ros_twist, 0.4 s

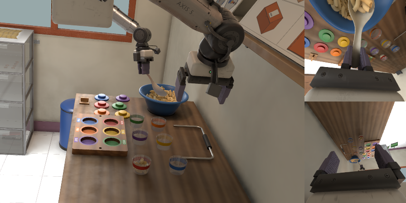R 255 -506 472, 2 31 -95, -100 7 0, 94. L 341 377 220, 11 -26 -96, 35 -89 28, 18. Base. Camera -78 -1245 775, 26 88 -39, 96 -23 13

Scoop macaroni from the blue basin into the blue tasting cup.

right_twist: {linear: {x: 0.000, y: 0.000, z: 0.000}, angular: {x: 0.00, y: 0.00, z: 0.00}}
right_gripper: {position: 0.094}
left_twist: {linear: {x: -0.017, y: 0.052, z: 0.007}, angular: {x: -0.35, y: 0.02, z: -0.33}}
left_gripper: {position: 0.000}
cmd_vel: {linear: {x: 0.000, y: 0.000}, angular: {z: 0.000}}
